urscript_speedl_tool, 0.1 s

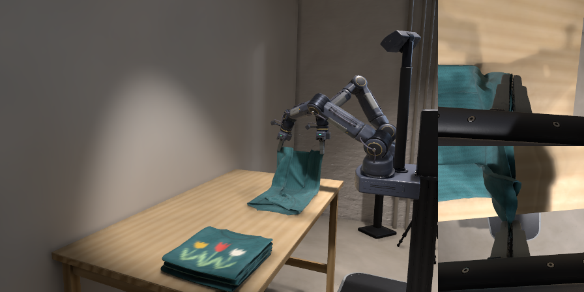R 598 371 2121, 2 100 -4, 48 3 87, 4. L 369 371 2239, -23 93 30, 48 -16 86, 4. Base. Camera 604, 0 16 99, 100 0 0

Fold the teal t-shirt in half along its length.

speedl(in_tool([-0.010, -0.108, -0.067, 0.00, 0.00, 0.00]), a=5) # right
rq_move(255) # right
speedl(in_tool([0.029, -0.091, -0.080, -0.05, 0.00, -0.02]), a=5) # left
rq_move(255) # left
set_base([0.000, 0.000, 0.00])
